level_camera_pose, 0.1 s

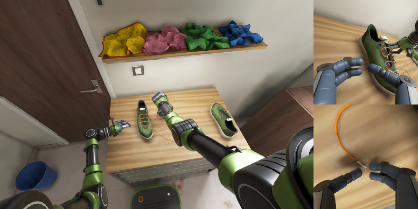R 65 896 561, -8 99 15, -97 -11 21, 13, tips 0 -16 129, 12 14 130, -12 14 131. L -206 807 448, 48 49 72, 86 -41 -29, 10, tips 0 14 130, 12 -13 130, -12 -13 131. Base. Camera 1787, 0 80 60, 100 0 0
R516724390492599515403489521013t500500500i500500500m500500500 L448702362548549572586459471010t500500500i500500500m500500500 B500500500

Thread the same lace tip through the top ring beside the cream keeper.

R517720390492599515408487536013
